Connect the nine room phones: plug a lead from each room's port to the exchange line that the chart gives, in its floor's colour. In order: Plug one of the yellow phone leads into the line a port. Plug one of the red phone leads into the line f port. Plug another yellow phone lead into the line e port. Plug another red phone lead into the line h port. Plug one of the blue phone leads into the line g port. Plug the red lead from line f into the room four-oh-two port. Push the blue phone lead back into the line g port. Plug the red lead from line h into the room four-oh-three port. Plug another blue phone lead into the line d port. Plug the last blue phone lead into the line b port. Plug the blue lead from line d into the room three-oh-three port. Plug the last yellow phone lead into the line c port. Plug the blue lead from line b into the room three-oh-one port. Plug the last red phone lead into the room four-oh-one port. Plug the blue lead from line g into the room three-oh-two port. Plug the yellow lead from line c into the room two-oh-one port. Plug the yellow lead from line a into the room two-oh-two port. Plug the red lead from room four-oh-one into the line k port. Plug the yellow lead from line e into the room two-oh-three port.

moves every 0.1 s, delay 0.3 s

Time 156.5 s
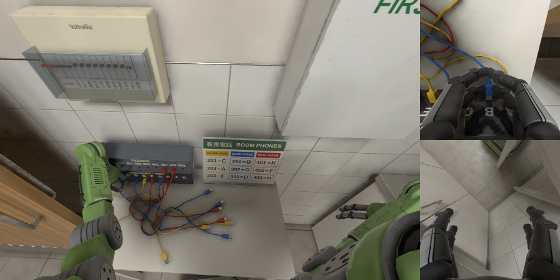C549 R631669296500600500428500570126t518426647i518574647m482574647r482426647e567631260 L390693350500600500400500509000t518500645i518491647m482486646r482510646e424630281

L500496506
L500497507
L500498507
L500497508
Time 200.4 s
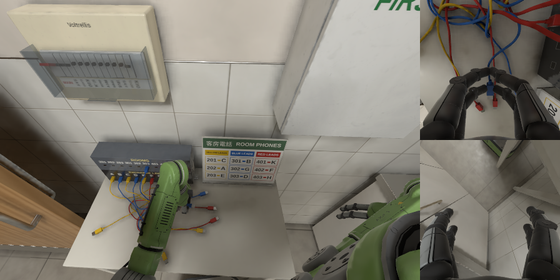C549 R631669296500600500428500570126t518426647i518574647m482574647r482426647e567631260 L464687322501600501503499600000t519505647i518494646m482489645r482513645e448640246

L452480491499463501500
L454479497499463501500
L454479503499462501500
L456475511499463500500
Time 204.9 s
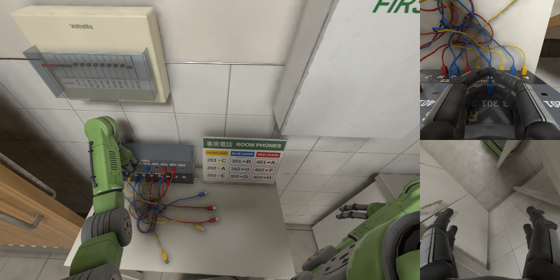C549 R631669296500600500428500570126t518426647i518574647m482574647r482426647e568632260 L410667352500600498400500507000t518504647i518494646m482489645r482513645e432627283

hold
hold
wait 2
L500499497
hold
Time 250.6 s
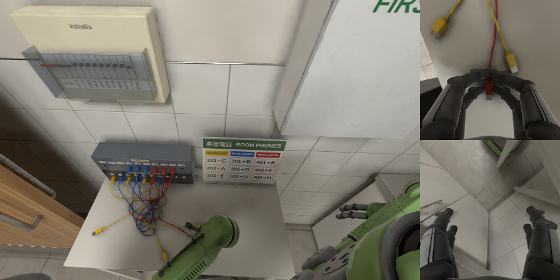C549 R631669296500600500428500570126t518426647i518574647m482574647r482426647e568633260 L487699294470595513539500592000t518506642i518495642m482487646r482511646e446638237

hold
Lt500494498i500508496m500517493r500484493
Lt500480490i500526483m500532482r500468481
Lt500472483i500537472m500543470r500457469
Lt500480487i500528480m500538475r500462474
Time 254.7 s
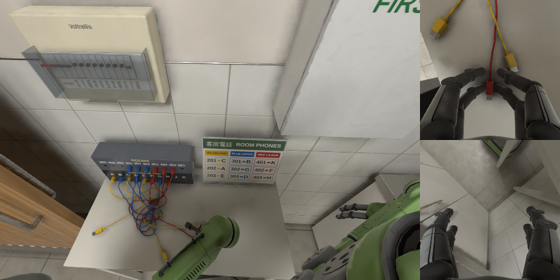C549 R631669296500600500428500570126t518426647i518574647m482574647r482426647e568633260 L487699294470595513539500592027t518522645i518479647m482483646r482518646e446638237

L497484501498500493500t500498501i500502500m500501500
L494483504497499493500
L489485512497496493500t500499500i500501500
L485491518498492493500t500499500i500501500
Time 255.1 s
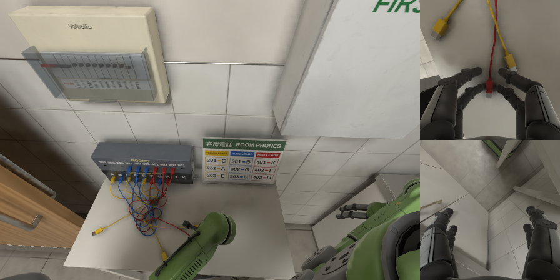C549 R630669296500600500428500570126t518426647i518574647m482574647r482426647e568633260 L486695294476597510539500592027t518521646i518479647m482481647r482519647e444637235

L484495522498489494500i500501500
L484500522498488494500t500499500
L485503520499490493500t500499500i500501500
L487503515499493493500t500499500i500501500
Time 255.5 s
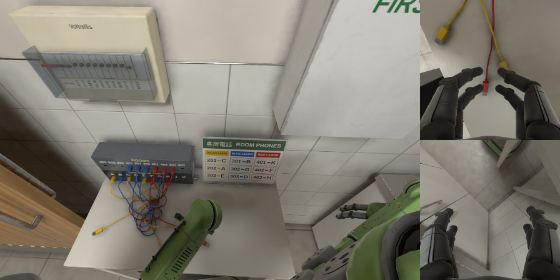C549 R631669296500600500428500570126t518426647i518574647m482574647r482426647e568633260 L481690301487599504529500596024t518520647i518480647m482481647r482519646e446636236

L490503510499496493500
L494503506500498494500
hold
hold
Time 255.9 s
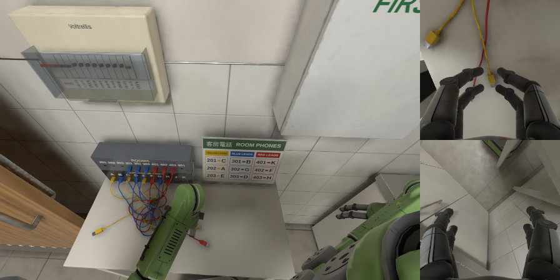C549 R631669296500600500428500570126t518426647i518574647m482574647r482426647e568633260 L477691308496600500518500598022t518519647i518481647m482481647r482519646e447638238

L499499499
hold
hold
hold
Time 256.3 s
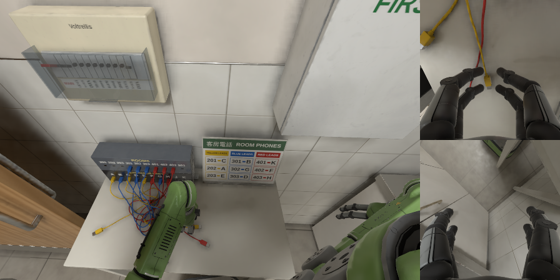C549 R631669296500600500428500570126t518426647i518574647m482574647r482426647e568633260 L476692309500600500517499599021t518519647i518481647m482481647r482519646e447638238

hold
L504508499500501500500e501508503
L508516499500502500500
L506516499
L502512500
L500508499
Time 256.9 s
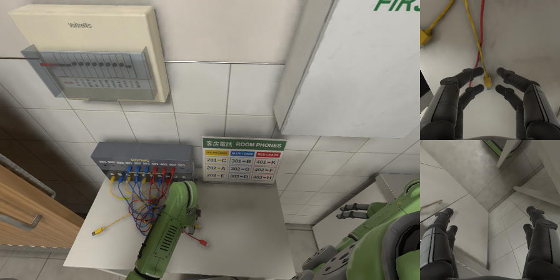C549 R631668296500600500428500570126t518426647i518574647m482574647r482426647e568632260 L478694309500600500519500598021t518519647i518481647m482481647r482519646e447639239

L498505498
L494503498500500500500
L491502497t500497500i500503500m500503500r500498500
L493500498t500495500i500505500m500505500r500495500
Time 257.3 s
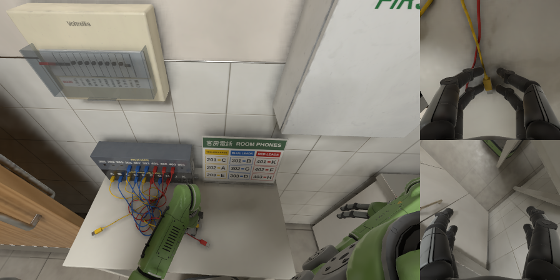C549 R631668296500600500428500570126t518426647i518574647m482574647r482426647e568632260 L479698309500600500519500598021t518519647i518481647m482481647r482519646e447640239

Lt500495500i500505500m500505500
Lt500495500i500505500m500505500r500495500
L499500499t500495500i500505500m500505500r500495500
Lt500495500i500505500m500500499r500500499
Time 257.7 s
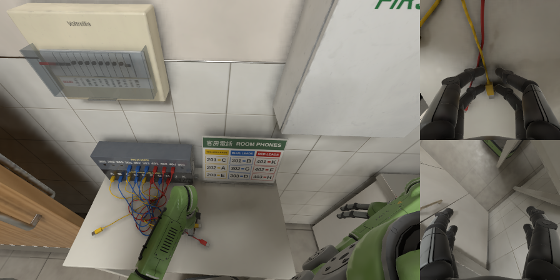C549 R631668296500600500428500570126t518426647i518574647m482574647r482426647e568632260 L476699309500600500519500598013t518514647i518485647m482485647r482515647e447640238

Lt500495500i500506500r500501500
Lt500495500i500506500
Lt500495500i500506500
Lt500495500i500507500
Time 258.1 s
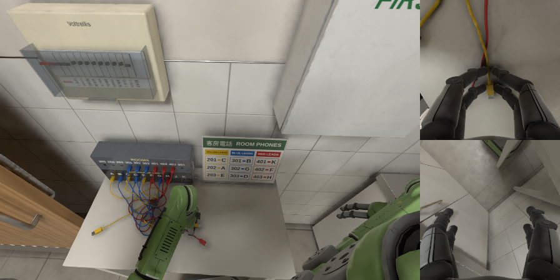C549 R631668296500600500428500570126t518426647i518574647m482574647r482426647e568632260 L476699309500600500519500598002t518508647i518490647m482486647r482515647e446640238

Lt500494500i500508499m500499501
Lt500487493i500520490m500516494r500482493
Lt500475484i500536475m500533482r500465481
Lt500467475i500546461m500543470r500455469
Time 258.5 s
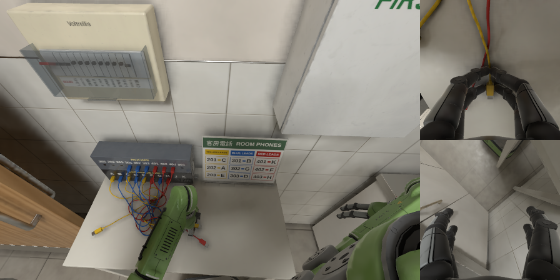C549 R631668296500600500428500570126t518426647i518574647m482574647r482426647e568632260 L476699309500600500519500598000t518505648i518493649m482485646r482516647e446640238

Lt500468477i500545463m500542471r500457470
Lt500469478
hold
hold
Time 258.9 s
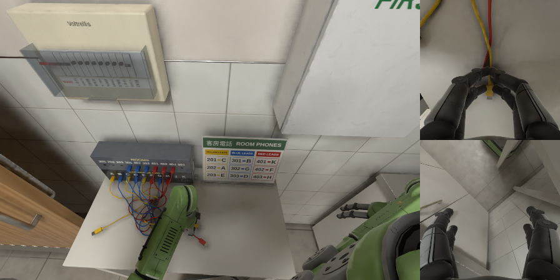C549 R631668296500600500428500570126t518426647i518574647m482574647r482426647e568632260 L476699309500600500519500598000t518503647i518494648m482487646r482511646e446640238

L499493499
L497486499500499500500
L492481500500497500500
L485480499500494500500
L473482499500490500500
L463484499500487500500
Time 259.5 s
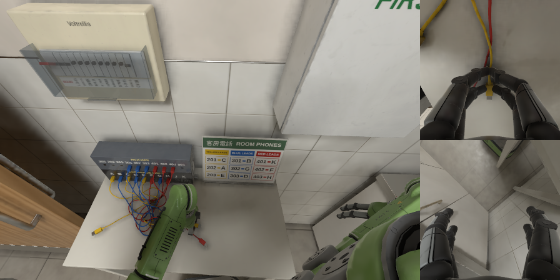C549 R631668296500600500428500570126t518426647i518574647m482574647r482426647e568632260 L476695309500600500518500598000t518503647i518494648m482487646r482511646e446639238

L456485500500484501500
L452484501499481501500
L450484503499478501500
L450484506500476501500
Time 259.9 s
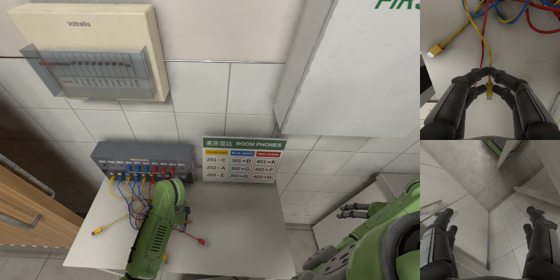C549 R631668296500600500428500570126t518426647i518574647m482574647r482426647e568632260 L461687309500600501498499600000t518503647i518494648m482487646r482511646e445637234

L451485506500474501500
L452486506499474501500
L453487507499474501500
L453487508500473501500
